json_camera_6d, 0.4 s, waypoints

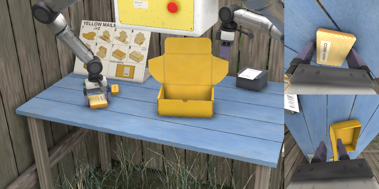R 358 -184 1776, -6 89 45, -17 44 -88, 32. L -208 23 1919, 5 90 44, -97 15 -19, 94. Base. Camera 871, -5 -90 -44
{"right": {"position": [0.358, -0.184, 1.776], "rotation": [0.984, 0.127, -0.127, -0.171, 0.438, -0.883], "gripper": 0.032}, "left": {"position": [-0.208, 0.023, 1.919], "rotation": [0.238, 0.415, -0.878, -0.970, 0.147, -0.193], "gripper": 0.094}, "base": [0.000, 0.000, 0.000]}

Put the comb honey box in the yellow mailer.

{"right": {"position": [0.358, -0.183, 1.776], "rotation": [0.984, 0.127, -0.127, -0.171, 0.438, -0.883], "gripper": 0.032}, "left": {"position": [-0.208, 0.027, 1.921], "rotation": [0.238, 0.416, -0.878, -0.970, 0.146, -0.194], "gripper": 0.086}, "base": [0.000, 0.000, 0.000]}
